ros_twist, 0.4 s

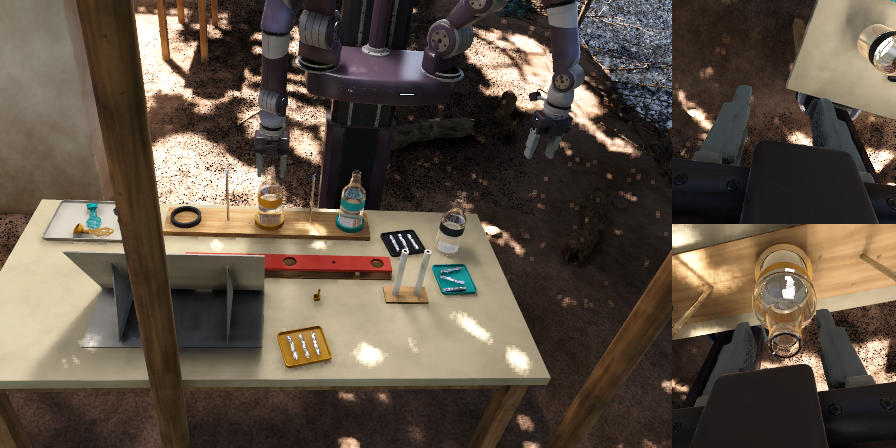R 279 -313 203, 0 0 -100, -1 -100 0, 55. L 324 435 334, -1 0 -100, 13 -99 0, 55. Base. Camera 1590 -309 1071, -77 12 -62, 7 99 10

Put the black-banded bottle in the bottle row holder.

right_twist: {linear: {x: 0.002, y: 0.032, z: 0.079}, angular: {x: 0.00, y: 0.00, z: 0.08}}
right_gripper: {position: 0.055}
left_twist: {linear: {x: 0.000, y: -0.001, z: 0.000}, angular: {x: 0.00, y: 0.00, z: 0.00}}
left_gripper: {position: 0.055}
cmd_vel: {linear: {x: 0.000, y: 0.000}, angular: {z: 0.000}}
